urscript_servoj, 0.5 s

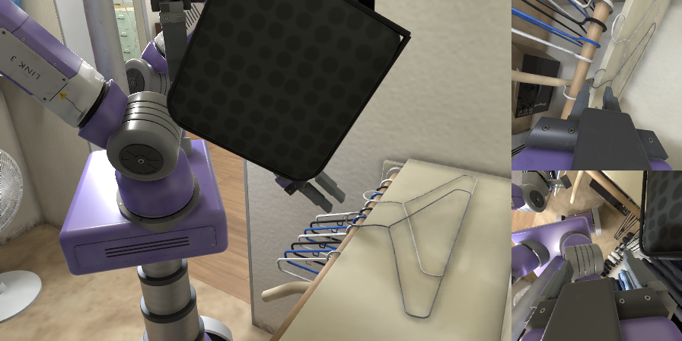R joints 11 -49 15 123 -9 105 -3, 93 -231 1335, 0 0 -100, 0 -100 0, 94. L joints -41 52 2 134 31 -48 65, 381 -134 1004, 66 -36 -66, 58 -32 75, 28. Torso joints 330. Camera 86 -827 1458, 17 88 -45, 98 -21 -4
servoj([0.1883, -0.8529, 0.2554, 2.1408, -0.1639, 1.8276, -0.0600]) # right
rq_move(0) # right
servoj([-0.7182, 0.9130, 0.0405, 2.3303, 0.5486, -0.8326, 1.1403]) # left
rq_move(180) # left
set_torso([0.330])

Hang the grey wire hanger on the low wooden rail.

servoj([-0.6782, 1.2811, -0.0029, 2.3101, 0.2646, -1.5425, 1.3607]) # left
